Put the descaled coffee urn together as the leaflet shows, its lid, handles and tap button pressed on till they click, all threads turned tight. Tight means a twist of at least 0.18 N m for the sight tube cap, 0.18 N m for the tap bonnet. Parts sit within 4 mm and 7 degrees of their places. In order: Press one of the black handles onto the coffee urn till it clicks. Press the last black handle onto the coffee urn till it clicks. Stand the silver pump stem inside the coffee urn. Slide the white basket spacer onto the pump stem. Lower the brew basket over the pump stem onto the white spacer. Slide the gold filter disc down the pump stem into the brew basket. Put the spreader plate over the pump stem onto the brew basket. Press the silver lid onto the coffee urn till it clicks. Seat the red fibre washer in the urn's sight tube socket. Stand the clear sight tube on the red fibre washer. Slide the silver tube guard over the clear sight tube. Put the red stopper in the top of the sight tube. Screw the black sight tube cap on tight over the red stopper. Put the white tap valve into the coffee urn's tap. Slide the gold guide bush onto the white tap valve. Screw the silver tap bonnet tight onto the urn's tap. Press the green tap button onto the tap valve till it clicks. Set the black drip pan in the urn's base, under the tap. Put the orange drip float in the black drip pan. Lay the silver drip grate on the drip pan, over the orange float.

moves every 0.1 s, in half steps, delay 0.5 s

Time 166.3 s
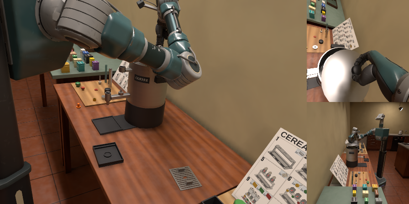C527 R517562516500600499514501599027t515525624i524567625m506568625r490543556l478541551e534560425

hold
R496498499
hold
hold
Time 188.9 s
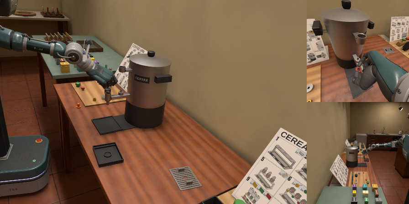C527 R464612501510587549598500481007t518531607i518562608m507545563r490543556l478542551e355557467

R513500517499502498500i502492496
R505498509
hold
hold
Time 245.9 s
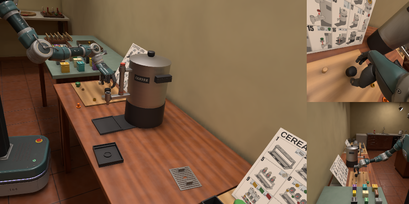C527 R450648584499600500591501460055t515511624i524582625m507582626r490540566l478539560e375590530

R496522501
R498510501
hold
hold
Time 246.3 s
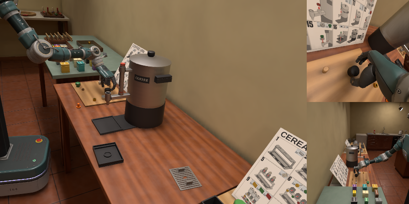C527 R450653585500600500591500459055t515511624i524582625m507582626r490540566l478539560e374591532

hold
Rt500506500i500494500m500494500
Rt500511500i500489500m500488500
Rt500512500i500488500m500488500
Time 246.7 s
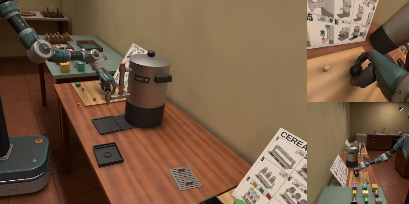C527 R450657585500600500591500459055t515511624i524582625m507582626r490540566l478539560e373592533

Rt500502499i500499500m500499499
Rt500506499i500498500m500497499r500500499l501500499
Rt500511498i499496499m499495498r500500497l501500497
Rt501514497i499492499m499492498
Rr500500497
R498488501t501513497i500494499m500492498r500500497l501500498
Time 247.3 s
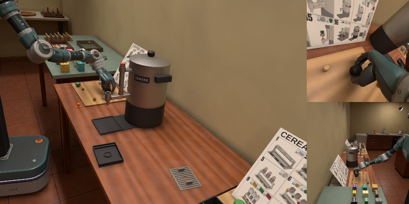C527 R450657584500600500591500459037t515520625i524572625m507572626r490540566l478539560e373592533

R498466501l501500498
R501444491t500512498r500500497l500500498
R506426476r500500497l500500498e513484461
R512416457e517478449
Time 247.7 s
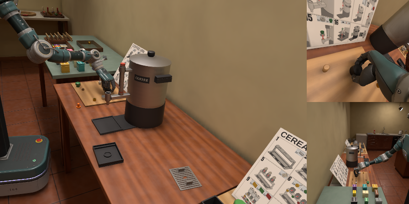C527 R450657584500600500591500459033t515523624i523571625m506572625r490540564l479539557e373592533

R516410445r500501498l500501498e517474443
R520408439500500500500e515472443
R521408435e515468443
R522408432r499501498l500501498
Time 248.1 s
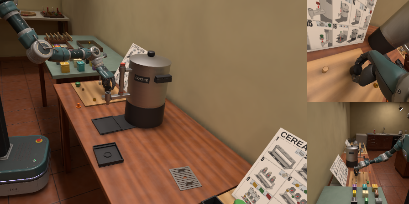C527 R450651584500600500591500459032t515523624i524570625m506571625r490540561l479539555e374591531

R521408430500500500500
R522408432
R522408432r500502499
R521408430
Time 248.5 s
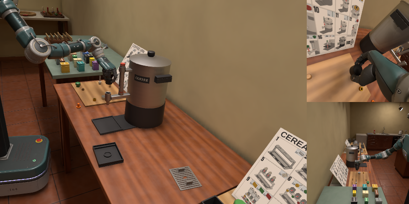C527 R454633573500600500591500459032t515523624i524570625m506571625r491540558l479540553e377586520

R523408430e515452454
R523410428
R524410425
R524412425
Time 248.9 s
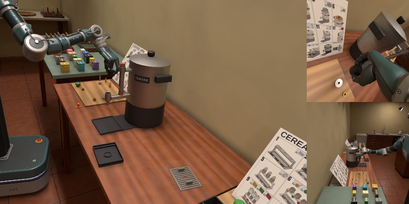C527 R459615559501600500591499459032t515523624i524570625m506571625r490541556l478541551e380579509

R523416423
R524420421
R527424416
R529436411
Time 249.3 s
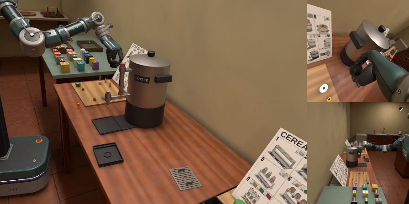C527 R464596545501600500591499459032t515523624i524570625m506571625r490543556l478541551e382570500

R530450408
R527476416
R521502430
R514522452
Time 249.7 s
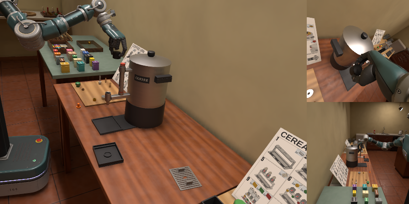C527 R469579529500600500591500459032t515523624i524570625m506571625r490543556l478541551e384562493

R506528476
R500524494
R496514501
hold
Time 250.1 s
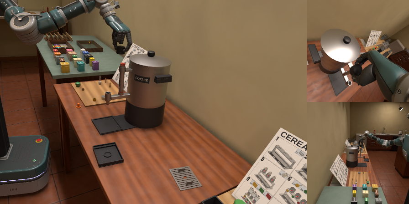C527 R476569510500600500591500459032t515523624i524570625m506571625r490543556l478541551e384555488

hold
hold
hold
hold
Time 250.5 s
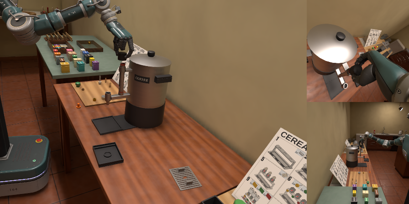C527 R478574503500600500591500459032t515523624i524570625m506571625r490543556l478541551e382555486

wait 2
R497500503
R499504504
R501506504
R501508504498500501500
R501508502
R499510503
R496510501e496498495
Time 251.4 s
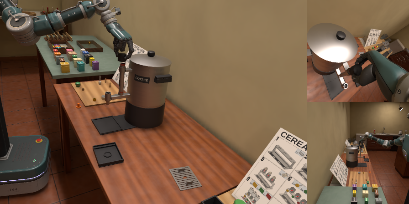C527 R478575503501600500591499459032t515523624i524570625m506571625r490543556l478541551e382556486

R496510501499500498500
R498508501
R496510501
R496510501
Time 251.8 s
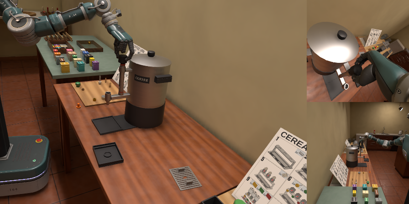C527 R479577504500600499591499459032t515523624i524570625m506571625r490543556l478541551e382556487

R496510501
R498510501
R497510503
R497510503
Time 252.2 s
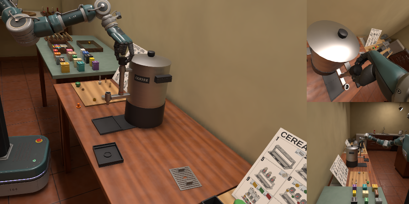C527 R479579504501600499591499459032t515523624i524570625m506571625r490543556l478541551e382556486

R497510503
R496508501
hold
hold
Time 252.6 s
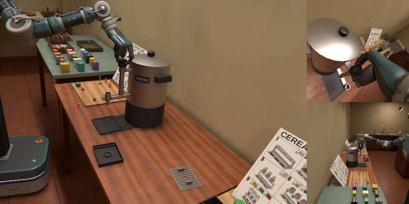C527 R479582504501600499591499459032t515523624i524570625m506571625r490543556l478541551e381557486

R497502503t500506499i499497500m500496499
R497498503500502500500t500501500i500501500m500500501
R497498503500512500500t500499500m500501500
R496498501502524499500t500499500i500502500m500502500
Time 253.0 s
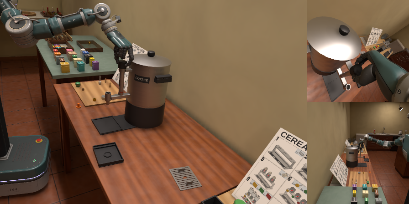C527 R479583504501600499591498459032t515523624i524570625m506571625r490543556l478541551e381558486

R496498501502532499500t500498500i500502500m500502499
R497498499500534500500t500497500i500503500m500502500
R505498492501532502500t501495500i500504500m500504500r500500503l500500502
R516498486501530502500i500504500m500503500r500499504l500499503
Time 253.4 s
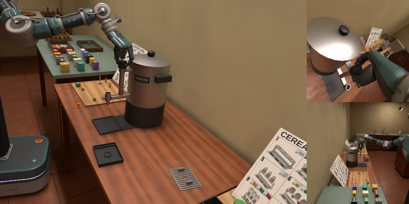C527 R479583504501600499591498458034t515522624i524571625m506572626r490543556l478541551e381558486

R521496494500520500500r500498507l501498506
R519498510l500499504
R496498531t502506500r500500504l500500502
R470498541t502507500r500500502l500500502
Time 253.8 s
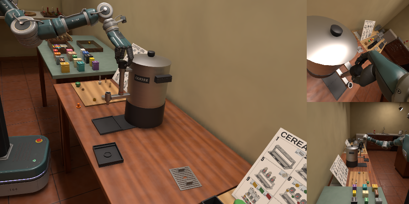C527 R479583504501600500581499441038t514521624i524573625m506574625r490543556l478541551e383559490

R460498523500500500500t501503500r500500502
R464498494
R466500478t500499500r500500502l500500502
R463500475m499492499r500499501
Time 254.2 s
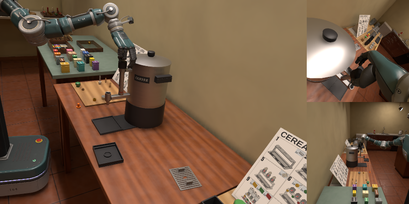C527 R483583503501600500572500430049t514512624i524577625m506577625r490541563l478540556e388558496

R460500478m500492499
R467500480i498492500m500496500l501500501
R506500470i498490500m500501500
R545500465i499492499
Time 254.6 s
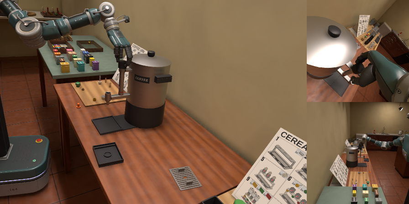C527 R478583506501600500572499430049t515517624i525580625m507583626r490541565l478539558e385560493

R549500482i500499500
R531498510i501502500
R515496524
R515496529
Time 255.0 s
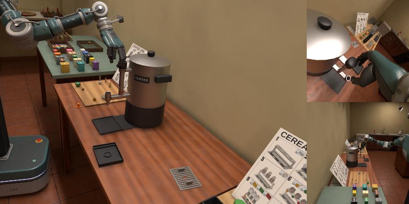C527 R471583501501600500572499430045t515516624i524579625m506575625r490540566l479539560e380561487

R520498527t506504500i500501500
R520498525t507506500
R497498533t506509500e507498508
R470498541t504509500
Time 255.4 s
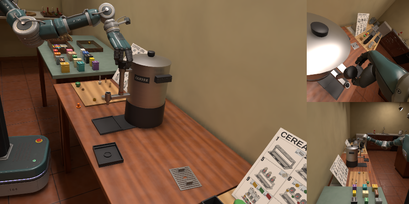C527 R480583498500600500572500430048t511513624i523576625m506577625r490540566l479539560e385559491

R459498521t500503500
R464496494t498499500
R466498478t497497500m500494499
R464500477m499492499
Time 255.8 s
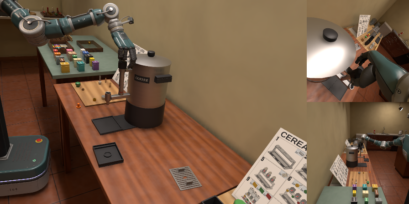C527 R484583503500600500572500430049t516513624i524577625m506577625r490540566l479539560e388558496

R460498478i499495500m500492499
R466498478i498492500
R506500470i498490499m500500501
R546500464i499492499m500502500
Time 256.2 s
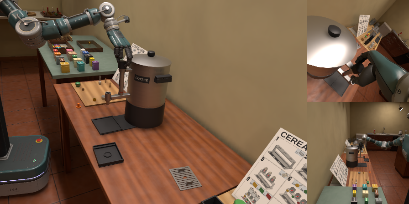C527 R478583506501600500572499430048t516518624i524580626m507583626r490540566l479539560e385560493

R551500483i500499500m500502500
R531500510i501502501
R513498525
R513498529t505502500
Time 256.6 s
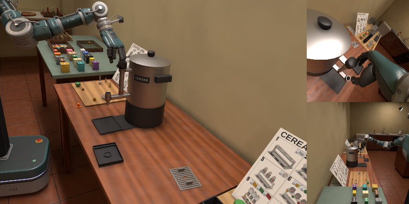C527 R472583501501600500572499430046t515517624i524581626m506575625r490540566l479539560e380560487

R520498527t507504500
R520498525t508506500
R497498533t508508500
R470498541t504508500i500501500
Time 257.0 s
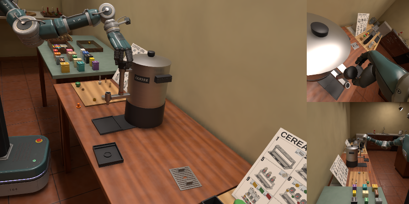C527 R480583498500600500572500430047t510514624i523576626m506577625r490540566l479539560e385558491

R459498521t500503500
R464496494t497499500
R466498478
R463500475m499491499e477496466
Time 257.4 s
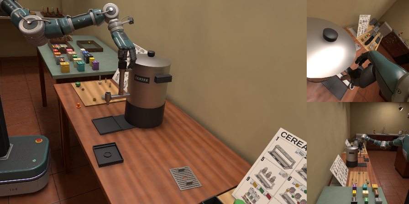C527 R484584503500600500572500430048t516514624i524576626m506577625r490540566l479539560e388558496

R460500478i499495499m499491499
R466500478i498492499m499495499
R506500470i498490499m500501500
R546498464i499493499
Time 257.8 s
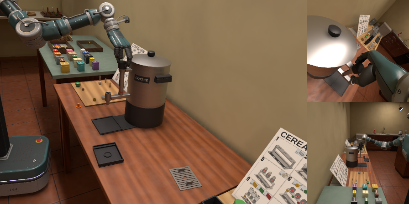C527 R478583506501600500572499430049t517518624i524580626m507584626r490540566l479539560e385560494

R551500483i500499500
R531500510i501502500
R513498525
R515498529
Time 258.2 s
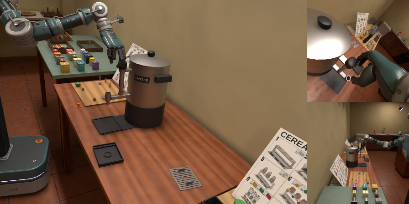C527 R471584500501600500572499430044t515517624i524578625m506574625r490540566l479539560e380560487

R520498527t506503500
R520498527t508506500
R498498535t508509500
R473498542t506509500
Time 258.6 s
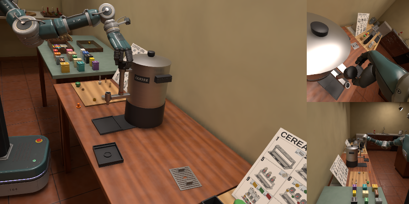C527 R480584498500600500572500430047t510514624i524576625m506577625r490540566l479539560e385558491

R467498533t500503500
Rt498499500
Rt497498500
Rt498498500m499493499
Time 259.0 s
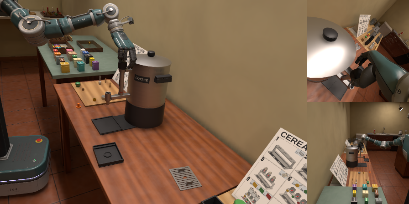C527 R483584503500600500572500430048t515513624i524577625m506577625r490540566l479539560e388558496

R494498502m499492499
R485498493m499491498
R476500481m499489498
R467500474m499488498
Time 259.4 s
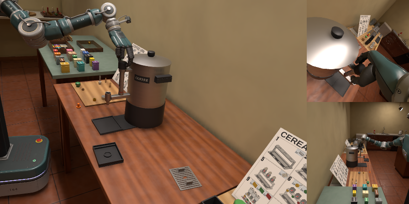C527 R480584508501600500572499430047t516518624i524577625m507583626r490540566l479539560e387560496

R463498475i499500500m499487498
R461498480i499496500m499488498
R468500482i498493500
R506500470i499491500m500504501
R546500464i499492500m501507501
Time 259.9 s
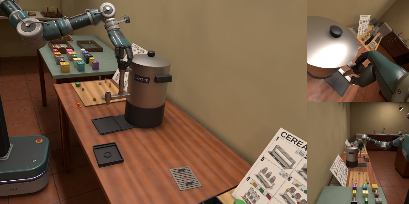C527 R478584507501600500572499431049t516517624i524578625m507583626r490540566l479539560e385560494

R551500481i500498500
R529500511i500501500
R513496525i501503500
R515496529m500501500
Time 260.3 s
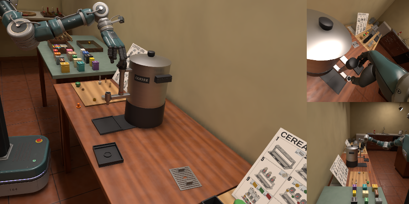C527 R472584501501600500572499430043t515517624i524581625m506570624r490540566l479539560e380561487

R520498525t506504500
R520498525t507506500
R497498533t507509500e505500509
R470500541t504508500e492510496
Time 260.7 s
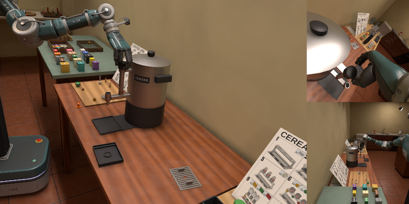C527 R479584497500600500572500430045t512515624i523575625m506576625r490540566l479539560e384559492

R459498521t500503500e483510483
R464498494t498499500
R466498478m499494500
R466500476t498498500i499499500m499492499
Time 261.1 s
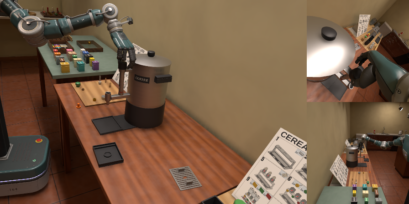C527 R483584503500600500572500430050t514512624i524577625m507577625r490540566l479539560e388559496

R462500478i498495500m499492499
R466498478i498492499
R504498471i498490499m500501500
R545500465i499492499
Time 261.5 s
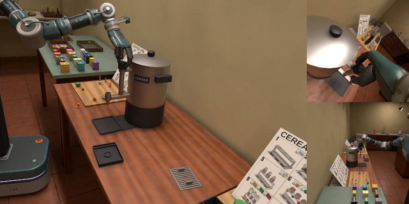C527 R478584506501600500572499430047t517519624i524578625m507584626r490540566l479539560e385560493

R551500483i500499500
R531500510i501502500
R515496524i501503501
R513496529t505502500
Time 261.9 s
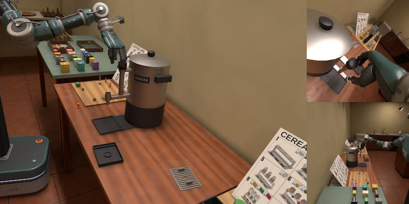C527 R472584501501600500572499430046t515517624i524581626m506575625r490540566l479539560e380561487

R520498527t507504500
R520498525t508506500
R497498533t507508500
R470498541t504508500
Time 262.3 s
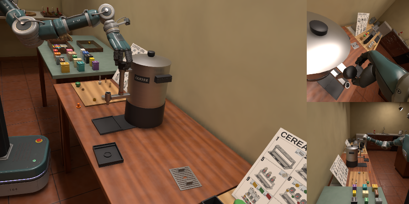C527 R480584497500600500572500430046t511514624i523575625m506577625r490540566l479539560e384559491

R459498521t500503500
R464496494t498499500
R466500478t497498500m499494499
R466500476m499491499
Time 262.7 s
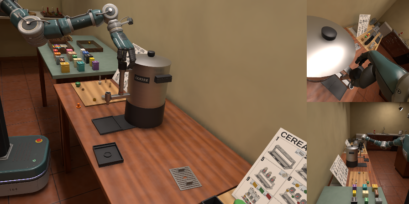C527 R483584503500600500572500430050t515512624i524577626m506577625r490540566l479539560e388559496

R460500478m499492499e475496467
R466498478i498492499
R504500471i498491499m500501500
R545500465i499493499
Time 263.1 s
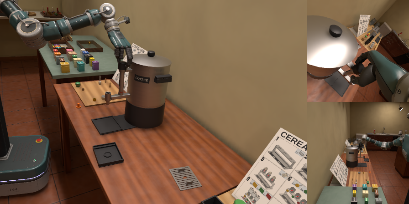C527 R478584506501600500572499430048t517518624i524578626m507584626r490540566l479539560e385561494

R551500483i500499500
R531498510i501502500
R515496524
R515496529
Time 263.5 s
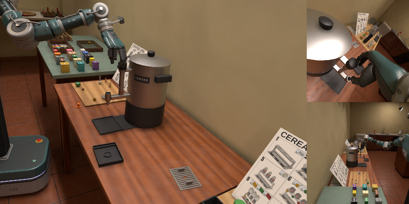C527 R472584501501600500572499430046t515517624i524581626m506575625r490540566l479539560e380561487

R520498527t507503500
R521498528t509505500
R499498539t511508501
R473498544t510510500
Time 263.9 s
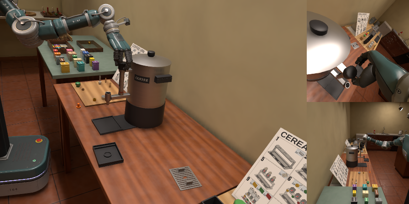C527 R480584497500600500572500430046t511515624i523575625m506577625r490540566l479539560e384559491

R461498521t502504500
R463496492t498499500
R466498476t496498500
R462498471t497498500m498491499
